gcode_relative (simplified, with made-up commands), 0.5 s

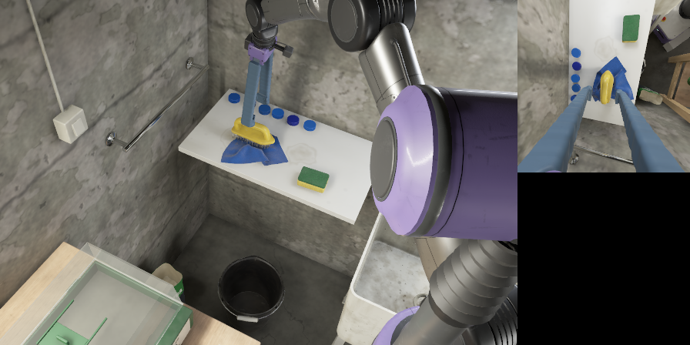R 952 76 1080, 19 -6 -98, -68 71 -18, 81. Camera -161 525 2115, 61 -27 -75, -32 -94 7

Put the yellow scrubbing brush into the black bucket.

G91 G1 X0.6 Y-0.8 Z-3.3
